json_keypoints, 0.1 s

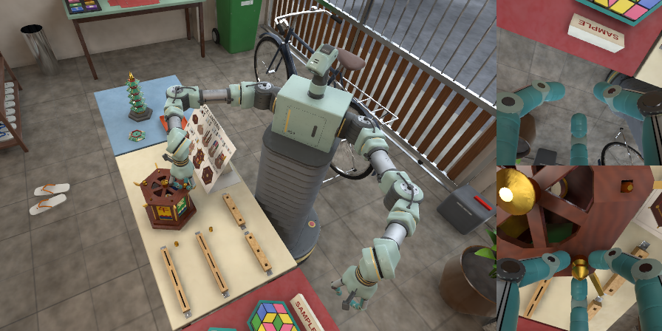R 485 -350 217, 0 0 -100, -80 60 0, 22, tips 0 -19 145, 17 10 145, -17 9 145. L 629 369 305, 0 0 -100, 28 -96 0, 34, tips 0 25 147, 22 -13 147, -21 -13 147. Base. Camera 1066 175 1241, -60 -25 -76, -46 89 7
{"right": {"points": [484.4, -349.9, 337.5, 501.6, -362.7, 217.5, 467.7, -337.3, 217.4], "thumb": [0.0, -19.1, 145.2], "index": [17.0, 9.7, 145.0], "middle": [-16.5, 9.5, 145.3]}, "left": {"points": [628.8, 368.4, 425.2, 636.3, 342.6, 305.1, 621.0, 394.7, 305.3], "thumb": [0.0, 25.3, 147.0], "index": [21.7, -12.6, 146.5], "middle": [-21.4, -12.8, 146.8]}, "base": [0.0, 0.0, 0.000]}

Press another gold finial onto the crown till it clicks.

{"right": {"points": [484.1, -349.6, 338.4, 505.4, -365.3, 218.5, 463.9, -334.2, 218.3], "thumb": [0.0, -23.3, 145.9], "index": [21.2, 12.4, 145.7], "middle": [-21.2, 12.7, 146.1]}, "left": {"points": [628.6, 368.5, 425.3, 636.1, 342.7, 305.2, 620.8, 394.8, 305.4], "thumb": [0.0, 25.4, 147.0], "index": [22.0, -12.1, 147.2], "middle": [-21.4, -12.9, 146.8]}}
